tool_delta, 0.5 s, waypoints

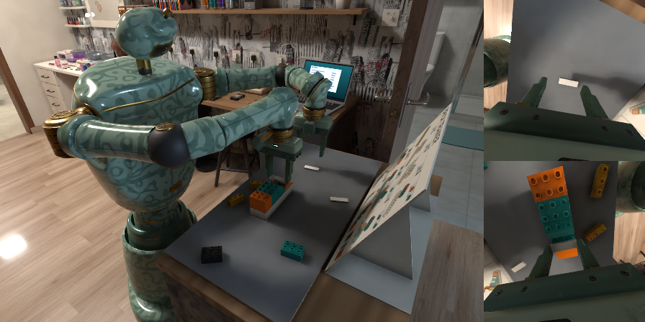R 83 463 688, -1 100 0, -83 0 56, 47. L 202 471 841, -1 100 1, 88 1 -48, 66. Base. Camera 544, -2 51 86, 100 5 0

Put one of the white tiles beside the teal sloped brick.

R508500508498500501489 L500500500 B500500500
